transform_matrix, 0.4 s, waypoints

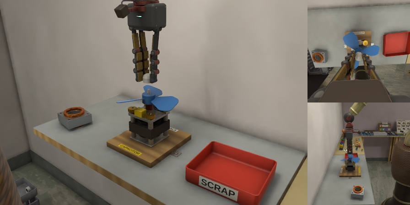R 576 166 213, 0 -1 -100, 23 -97 1, 26. Camera 171 -415 422, 54 75 -38, 80 -59 -1
matrix: 0.973 0.230 -0.004 0.576 0.230 -0.973 -0.007 0.166 -0.005 0.006 -1.000 0.213; gripper: 0.026

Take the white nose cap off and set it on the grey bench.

matrix: 0.973 0.230 -0.005 0.576 0.229 -0.973 -0.006 0.166 -0.006 0.005 -1.000 0.225; gripper: 0.000
